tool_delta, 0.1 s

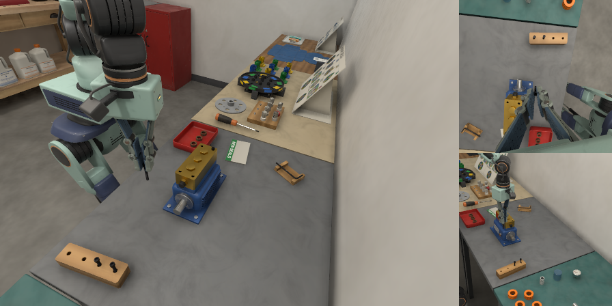R -150 340 355, 0 100 0, -100 0 1, 8. Base. Camera 541, 7 64 76, 99 -10 0

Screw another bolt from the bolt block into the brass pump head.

R455465486500499491497 B500500500
